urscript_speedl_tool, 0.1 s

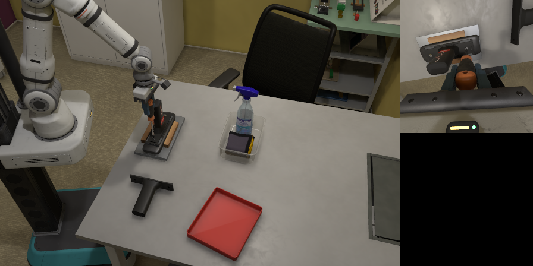R -205 976 1073, 0 100 0, -37 0 -93, 32. Base. Camera 1199, -1 72 69, 100 1 0

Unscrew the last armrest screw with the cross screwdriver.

speedl(in_tool([0.000, 0.000, 0.000, 0.02, 0.03, -1.95]), a=5)
rq_move(204)
set_base([0.000, 0.000, 0.00])
